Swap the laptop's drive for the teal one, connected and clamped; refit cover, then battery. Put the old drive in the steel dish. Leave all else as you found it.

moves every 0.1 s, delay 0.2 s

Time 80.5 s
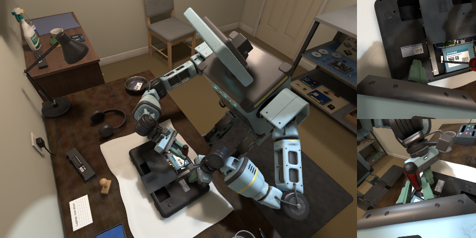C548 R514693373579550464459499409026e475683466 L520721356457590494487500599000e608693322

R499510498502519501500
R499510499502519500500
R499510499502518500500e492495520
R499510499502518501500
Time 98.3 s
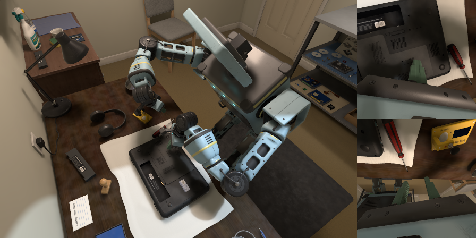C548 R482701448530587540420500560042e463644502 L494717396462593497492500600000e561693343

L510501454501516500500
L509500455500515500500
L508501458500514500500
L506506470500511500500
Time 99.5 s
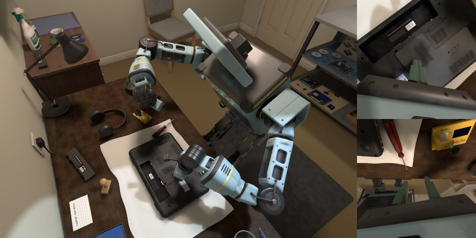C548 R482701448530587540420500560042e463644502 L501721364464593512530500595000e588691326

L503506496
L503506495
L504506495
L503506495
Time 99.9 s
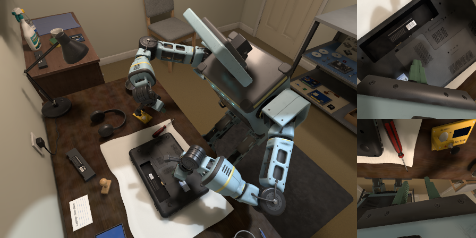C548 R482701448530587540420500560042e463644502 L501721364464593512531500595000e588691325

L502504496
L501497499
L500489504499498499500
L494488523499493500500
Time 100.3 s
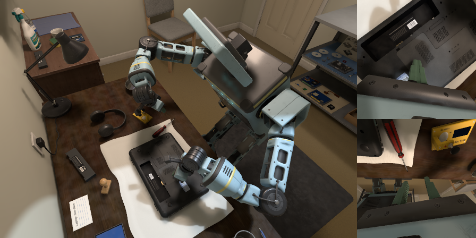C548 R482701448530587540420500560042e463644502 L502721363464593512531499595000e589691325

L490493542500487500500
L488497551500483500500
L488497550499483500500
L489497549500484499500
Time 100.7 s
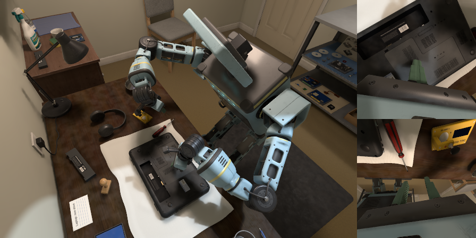C548 R482701448530587540420500560042e463644502 L499718375463593507517500599000e581691328

L490498545500485500500
L493499528500490500500
L497499511
hold
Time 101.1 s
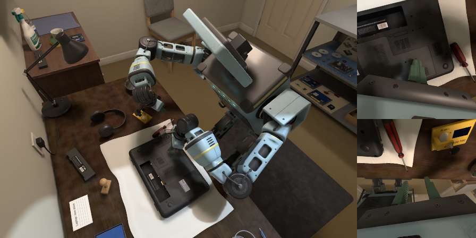C548 R481701448530587540420500560042e463644502 L494717396462593498494500600000e563693341

L500500500500500500500
hold
hold
hold
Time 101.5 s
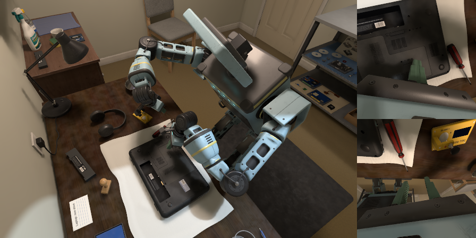C548 R482701447530587540420500560042e463644502 L493716397463593497492500600000e561693343

L500507500
L499514500
L499514500
L499509500
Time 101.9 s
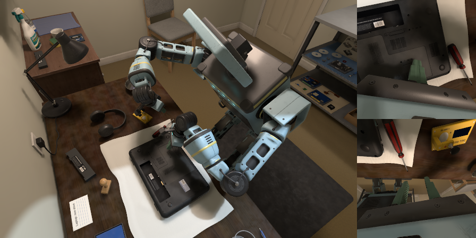C548 R482701448530587540420500560042e463644502 L493718397463593497492500600000e561694343

L499507500
L499508500
L499511500
L499513500
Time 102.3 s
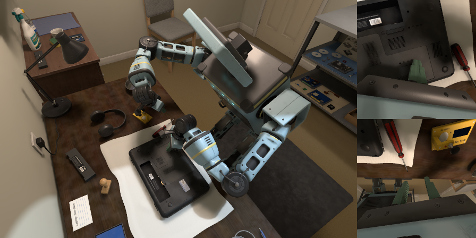C548 R482701448530587540420500560042e463644502 L493721397462593497492500600000e562696343

L499514499
L499512499
L500504499
L501495499
L501483500
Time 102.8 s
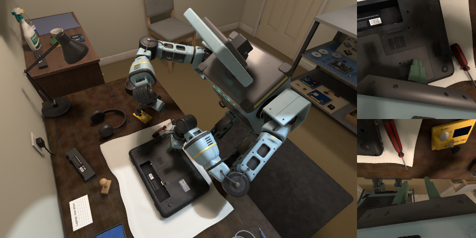C548 R482701448530587540420500560042e463644502 L493722397462592497493500600000e562696343

L501475500
L500483501
L500494500
hold
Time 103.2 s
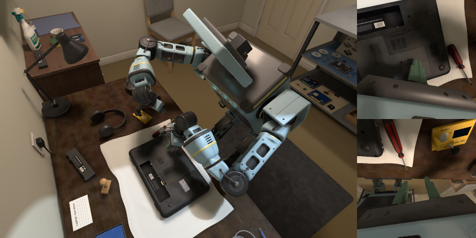C548 R482701448530587540420500560042e463644502 L493715396463593497492500600000e560693343

hold
R492500495498507503500 L503486496e500480490
R484501489495514506500 L508474492e502463481
R480501487494516507500 L514475485e510466478
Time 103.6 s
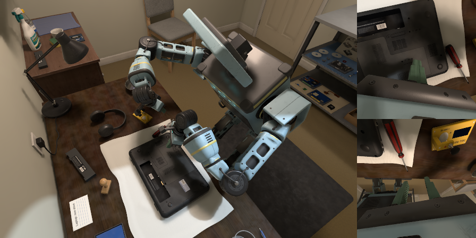C548 R482701447530587540420500560042e463644502 L493714396463593497492500600000e560692343

R480501487494516507500 L519486480e519483479
R480500487494516507500 L523493474
R480500487494515507505 L526497471
R481500488495515508500 L527499469
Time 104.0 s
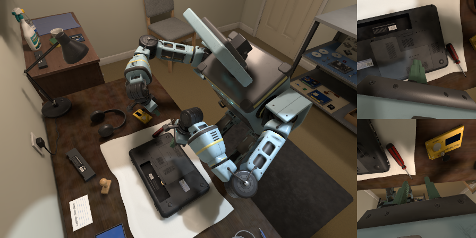C548 R474701442529592526436499577042e464643505 L499705390462593497492500600000e564680334

R480501488496516508513 L528500469
R480501488497516508500 L529501469
R479500488497515509510 L529500468
R479500488497515509500 L529500468
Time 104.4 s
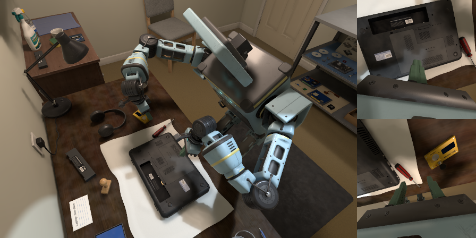C548 R465701437523597512456499590056e464643506 L511704377463593497492500600000e580680325

R479500489497516509509 L529501469499500500500
R479500489498516509500e502493495 L529501469e550490490
R479500489498515509500 L528500468e552487492
R479500489499515509500 L529500468
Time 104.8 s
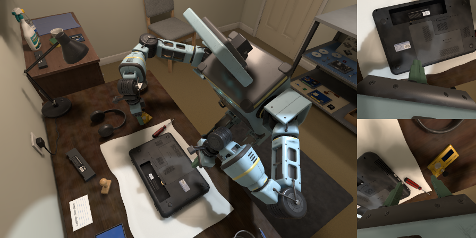C548 R456701431512599503479499598075e464642505 L524704364463593497492500600000e601678319

R479500490501516509500 L529500469
R478499490501516510500 L528500469
R478500490501515510500 L526500471
R479500491502515509500 L516500482
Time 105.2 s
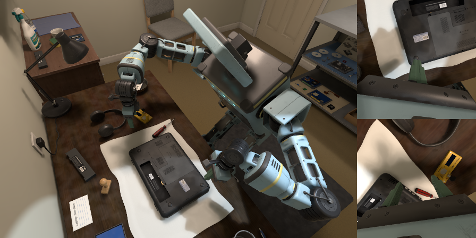C548 R446701427499600501503499600075e465639501 L537704350463593497492500600000e624673317

R479499491502515509500 L505500494
R478499491502515509500
R479499491503516509500
R479500492504516508500 L500500500
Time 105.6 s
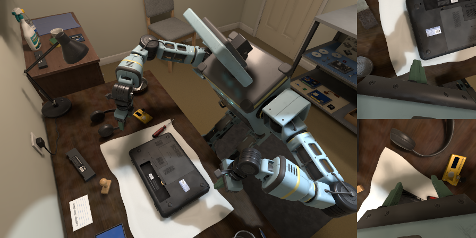C548 R437701422486599505527499596075e466638493 L545704342463593497492500600000e637668319

R479500492505515508500
R479499492505515508500
R480498492505515508500
R480499492505516508500
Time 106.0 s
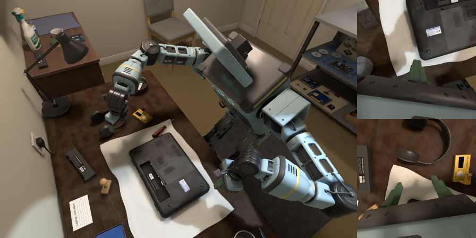C548 R428701419476596515549498587075e468639482 L545704342463593497492500600000e637668319

R482499492505515508500
R489499495503509505500
hold
hold
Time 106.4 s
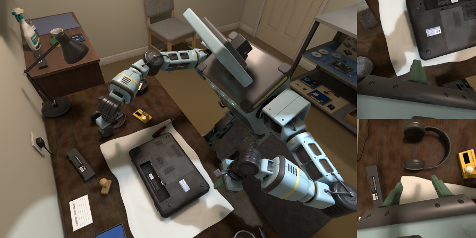C548 R419700415471591528569499573075e473644466 L545704342463593497492500600000e637668319

hold
B501500500
B508502500
B520504500
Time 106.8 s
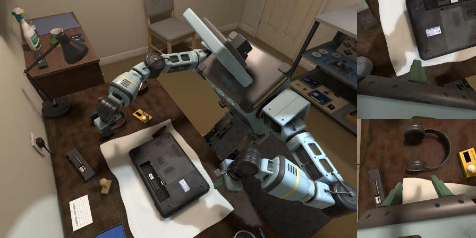C548 R418700415470591530570500571075e474645464 L545704342463593497492500600000e637668319

B534506500
B546509500
B554511500
B557511500
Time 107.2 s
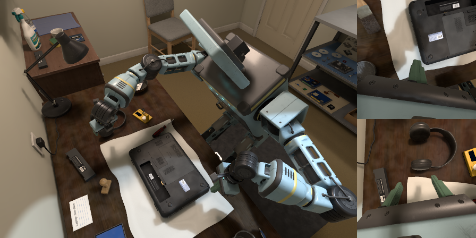C548 R413699409470591529570500571075e468644459 L539704337462593497492500600000e631668314

B556511500
B552510500
B544509501
B532506501
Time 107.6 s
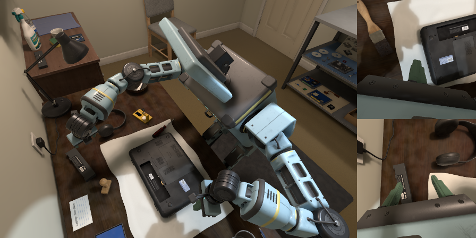C548 R394700392470591530570500571075e450644442 L521704319463593497492500600000e613668296

B518503500
hold
hold
hold
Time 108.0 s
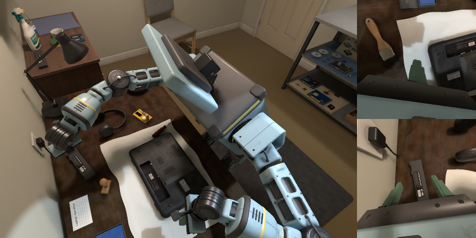C548 R383700380470591530570499571075e439645431 L509704308463593497492500600000e602668286

hold
hold
hold
hold
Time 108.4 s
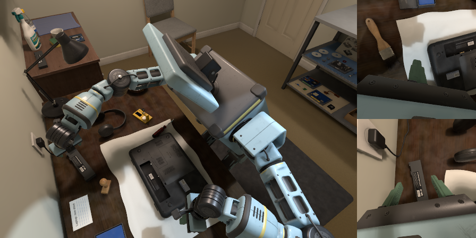C548 R384700381470591530570500571075e439644431 L510704309463593497492500600000e602668286

hold
hold
R501511499
R503522498
R503525498
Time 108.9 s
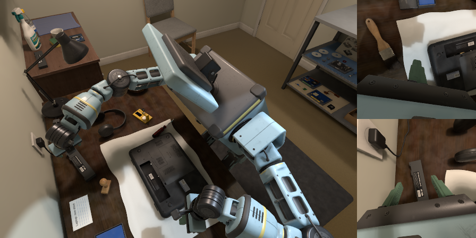C548 R384700381470591530570500571075e439644431 L510704308463593497492500600000e602668286

R502522498
R501514499
R501506500
hold
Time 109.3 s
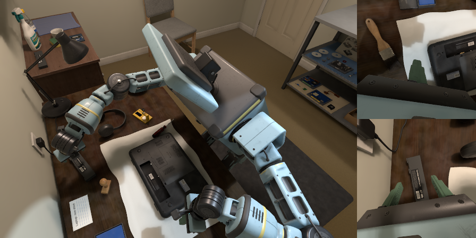C548 R385711380470591530570500571075e439649430 L510704308463593497492500600000e602668286

R500501500
hold
hold
hold
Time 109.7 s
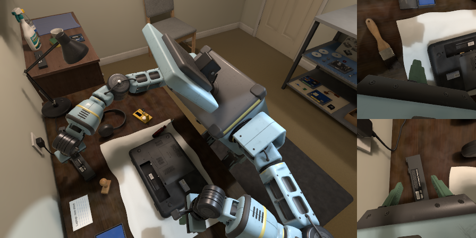C548 R385711380470591530570500571075e439650430 L510704308463593497492500600000e602668286

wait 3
R501499500
hold
R500500501
hold
R500503500
R500514500
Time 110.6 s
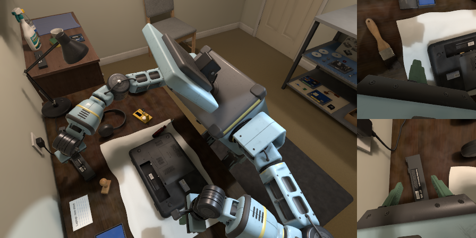C548 R385711380470591530570500571075e439650431 L510704308463593497492500600000e602668286

R500527500
R500529500
R500523500
R501516500
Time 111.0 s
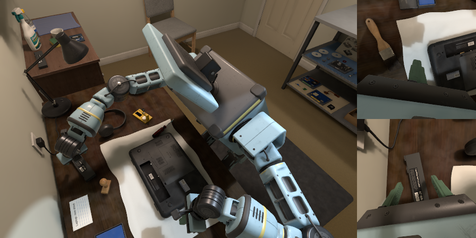C548 R385717380470591530570500571075e438653430 L510704308463593497492500600000e602668286

R501511500
R500506499
R500502499
hold
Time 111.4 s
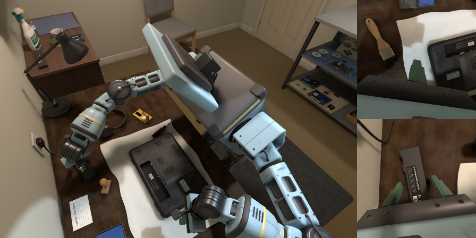C548 R385725381470591530570500571075e438658429 L510704308463593497492500600000e602668286

hold
R500500500500500500461
R500500500
hold
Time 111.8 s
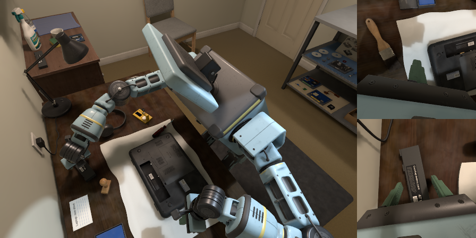C548 R385726380470591530570500571075e439658429 L510704308463593497492500600000e602668286

hold
hold
hold
R500490500500498500500
R499478500500495500500
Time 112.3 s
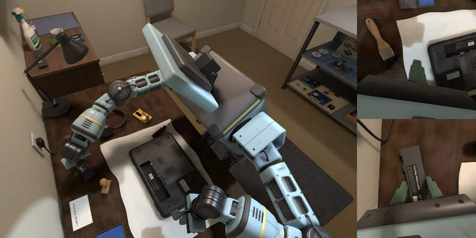C548 R385726380470591530570500571049e439658429 L510704308463593497492500600000e602668286

R499465499500490500500
R501459498500485500500
R506461497500482500500
R512470496500481500500
